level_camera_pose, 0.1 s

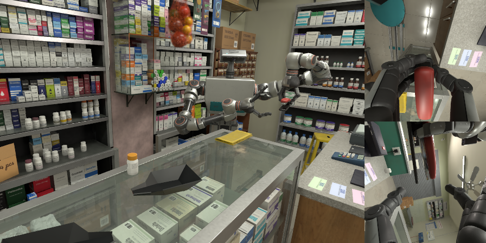R 487 238 1248, 82 -16 -55, -15 -99 5, 76, tips 0 -48 145, 23 103 129, 0 46 147, -23 103 129. L 618 221 1303, 0 100 0, 79 0 -62, 22, tips 0 19 144, 23 -7 142, 0 -21 146, -23 -19 146. Base. Camera 1465, 1 27 96, 100 -3 0
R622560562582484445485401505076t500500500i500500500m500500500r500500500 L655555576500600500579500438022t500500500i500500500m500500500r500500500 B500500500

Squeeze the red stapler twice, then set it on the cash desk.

R621560562582484445484401505076r500499500 L654555575500600500579500438007t500480491m500517494r500517493 B487509509
